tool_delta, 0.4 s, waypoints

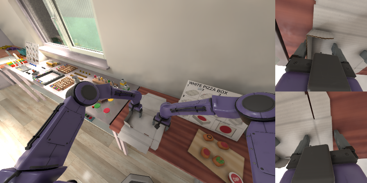R 167 654 335, -3 100 2, 88 4 -47, 86. L -16 653 444, 0 100 1, 87 0 -49, 80. Base. Camera 667, 0 67 74, 100 0 0

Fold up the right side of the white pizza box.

R502487498502500500499 L501500513503499500501 B500500500
